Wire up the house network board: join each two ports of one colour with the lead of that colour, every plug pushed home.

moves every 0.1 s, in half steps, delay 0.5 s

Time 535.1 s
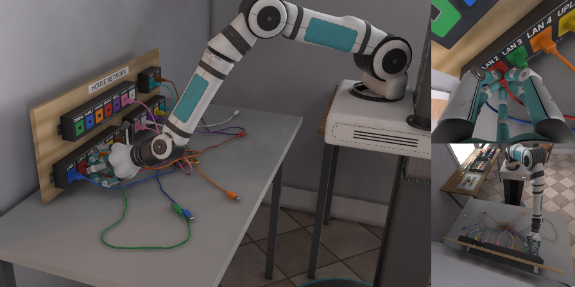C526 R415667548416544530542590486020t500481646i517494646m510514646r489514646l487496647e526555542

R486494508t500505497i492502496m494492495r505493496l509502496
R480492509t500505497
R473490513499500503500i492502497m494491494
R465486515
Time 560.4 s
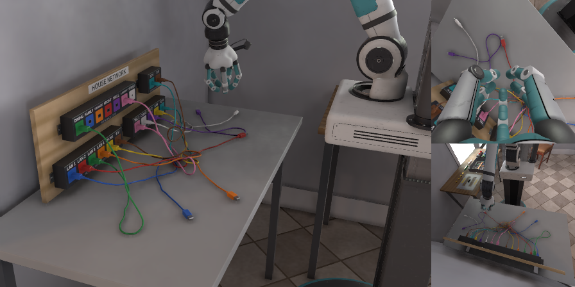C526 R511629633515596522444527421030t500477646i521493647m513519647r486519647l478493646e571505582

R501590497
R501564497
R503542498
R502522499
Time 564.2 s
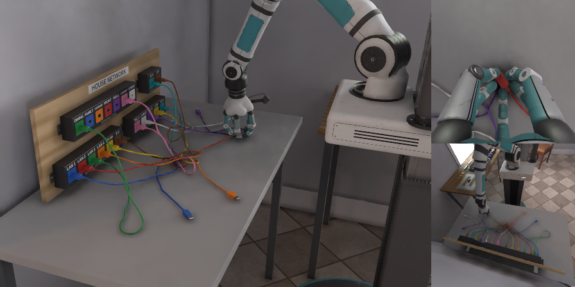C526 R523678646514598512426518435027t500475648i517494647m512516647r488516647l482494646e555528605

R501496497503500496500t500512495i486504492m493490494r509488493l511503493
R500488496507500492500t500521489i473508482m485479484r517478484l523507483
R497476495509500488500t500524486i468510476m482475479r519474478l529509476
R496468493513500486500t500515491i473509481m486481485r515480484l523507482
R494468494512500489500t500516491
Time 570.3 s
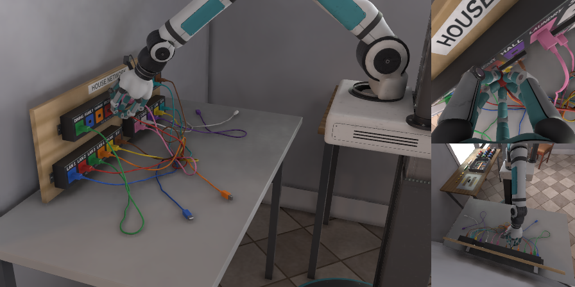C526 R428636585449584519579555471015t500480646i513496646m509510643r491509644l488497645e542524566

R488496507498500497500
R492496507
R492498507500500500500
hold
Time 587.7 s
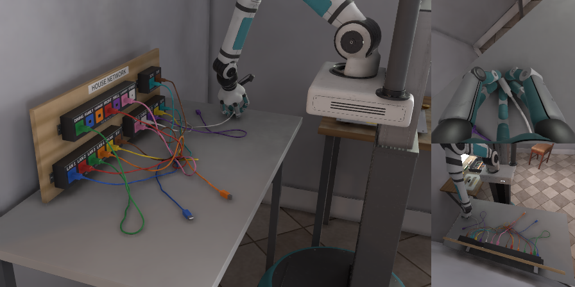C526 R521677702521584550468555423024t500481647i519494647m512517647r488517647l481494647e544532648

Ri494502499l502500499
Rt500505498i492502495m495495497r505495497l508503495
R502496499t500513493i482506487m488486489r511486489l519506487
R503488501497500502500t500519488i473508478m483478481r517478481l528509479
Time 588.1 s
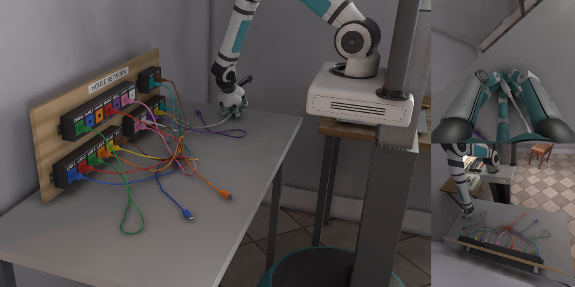C526 R521677701522581554469559425017t500483647i514496647m510513647r490513647l486496647e542533647

R503478501494500501500t500517489i472509477m483478480r517478480l529509477
R503470501492500502500t500515491m484480482r517480482
R503470501493500504500t500514491
R503474501495500503500i473509478
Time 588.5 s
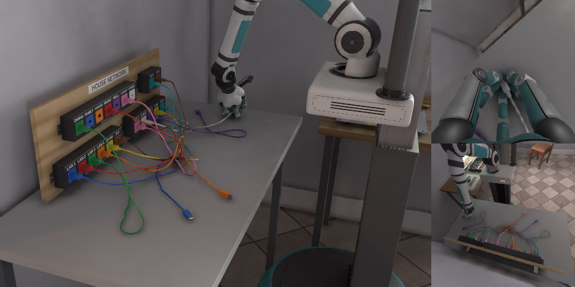C526 R521677701522581554469559425015t500485646i511497647m510512646r490512646l487496647e542533647

R503484501
R501494502498500501500
hold
hold
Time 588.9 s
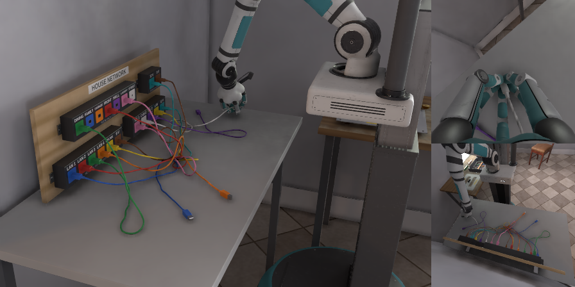C526 R521673701521584551468555423009t500489644i510497646m508510645r491510644l489496646e546528646

R502492499
R502460499t500516489i470510474m482478479r519478479l532510473
R502424499i469510473m481477478r520477478l533511472
R503394501t500517488i469510472
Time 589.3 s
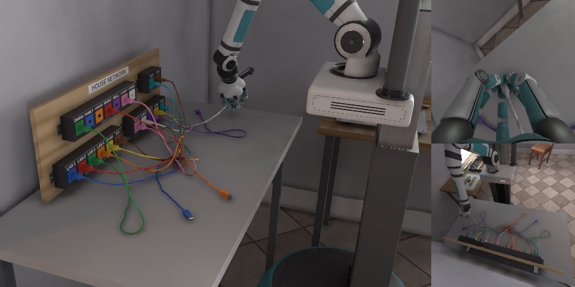C526 R521670701520585549468553422009t500489644i510497646m508510645r491510645l489496646e548526646

R502378499
R496376489502496499500
R484384475503488498500
R463414445509472495500
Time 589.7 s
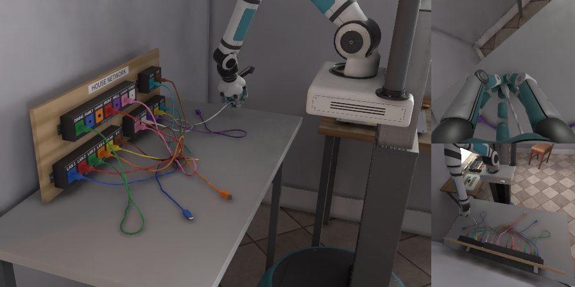C526 R521665701520585549467553422009t500489644i510497646m508510644r491510644l489496646e552520643

R444448416513456495500
R436476401517448497500
R434492397518446499500t500516489i469510473r521478477l533511471
R433500396519446501500
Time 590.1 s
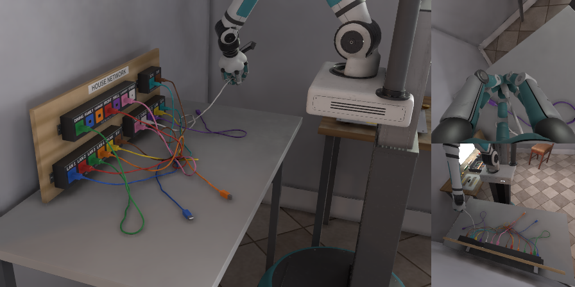C526 R520639699519584550470554421008t500489643i510497646m508509644r491510645l489497646e566507633

R431502396518446504500
R432502398516444505500
R435502399516444507500
R433500400517444509500
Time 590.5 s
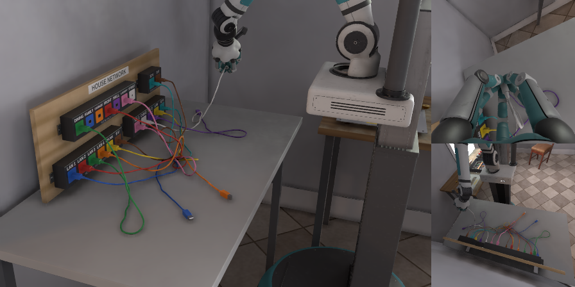C526 R507629681502578563497563422008t500489643i510497646m508509644r491510645l489497646e569503621

R433500400515444510500
R433500400513444511500
R432500403512444514500
R430502404510444515500
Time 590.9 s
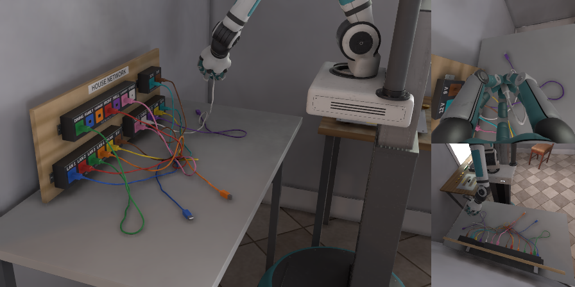C526 R491629658473568568526573437008t500489643i510497646m508509644r491510645l489497646e567503612

R427504410509446516500
R413514438505456513500
R405524468503468510500
R413528500501482506500
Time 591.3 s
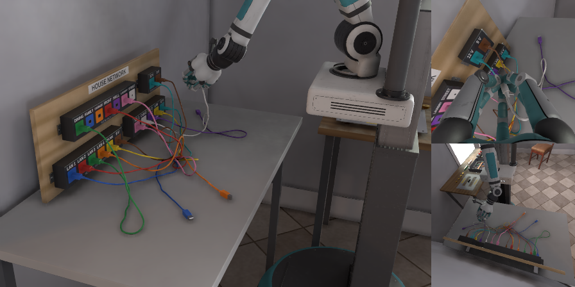C526 R474629636442557558542582461008t500489643i510497646m508509644r491510645l489497646e563506605

R433522519t500515490m480478478r521478477l534510470
R455514523
R473508517
R488502511
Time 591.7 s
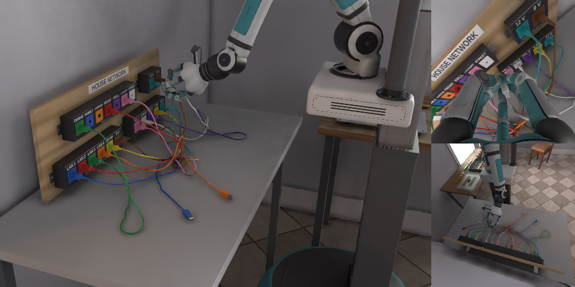C526 R456631618420548536544588481008t500489643i510497646m508509644r491510645l489497646e552512603

hold
hold
hold
hold
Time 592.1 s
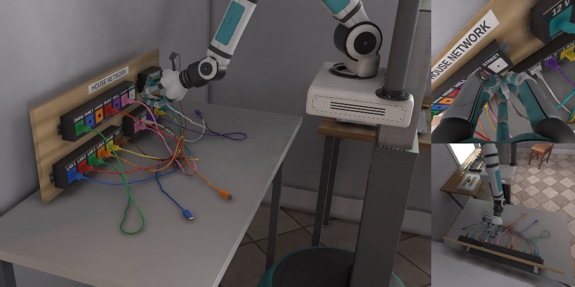C526 R442636620417546532543589484008t500489644i510497646m508509644r491510645l489497646e545519605

hold
R490498503498500497500t500519487i465512466m477475473r524475472l537512464
R481498506496500493500t500521484i462513461m476472468r525473467l540513458
R483498507r526472467
R491496505t500521484i462513460m475472467r526472466l540512458
R497496502
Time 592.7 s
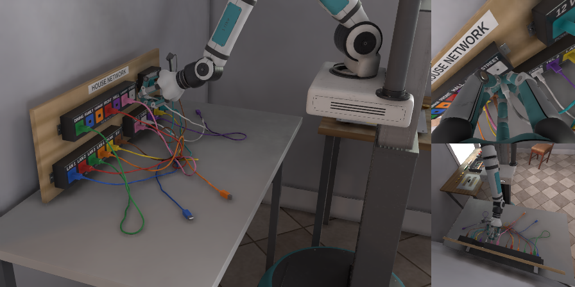C526 R441636620417546532543589484008t500489644i510497646m508509644r491510645l489497646e545519605

R497496502
R494498506
R492498507t500520485i462513461
R490500506
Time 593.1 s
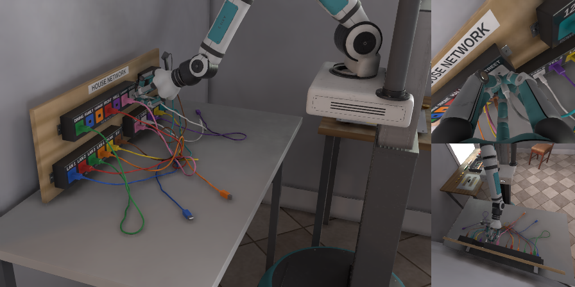C526 R438636621419549531546587482008t500490643i510497646m508510644r492510644l489497646e544519606

R490500506
R491500505
R493500504
hold
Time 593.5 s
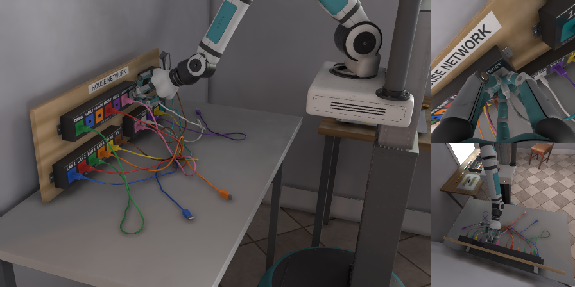C526 R436636622419549531546587482008t500490643i510497645m508510644r492510644l489497645e543520606

hold
R499498503t500510493i478507483m485484485r515484485l524507482
R503498501t500500501i499500500m500499500r500499500l501500500
R511500499503500505500t500499500i501500500m500501500r500501500l499500500
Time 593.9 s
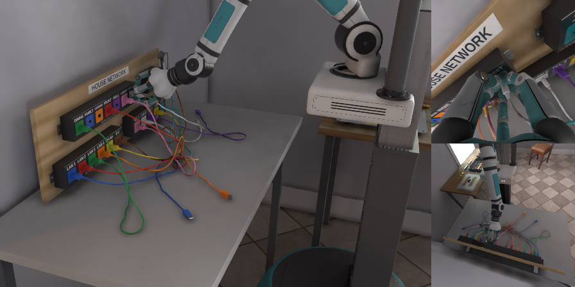C526 R435636622419549531546587482008t500490643i510498645m508510644r492510644l489497645e543521607

R516500496503498510500
R519502494504498511500t500500499i500500499m500500499r501500499l500500499
R524502494505498513500t500500499i500500499m500500499r500500499
R524502494505500513500t500499499i501500499m500501499r500501499l499500499
R520500496505500513500
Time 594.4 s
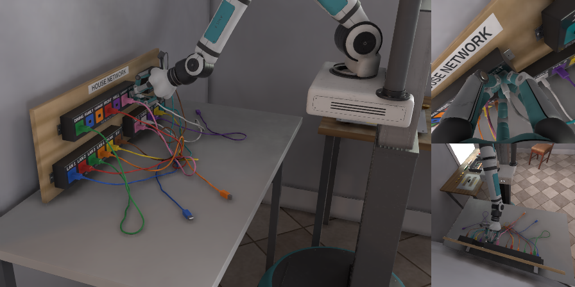C526 R436636622418548532544588483012t500488644i512497647m510511646r490512645l487497647e543520606

R519502496504498511500
R519502496504498511500t500501500m500499500r500499500
R512498498t500499501i503499500m500501501r500501501l497499500
Rt500496503i505498501m501502502r499502502l496498501
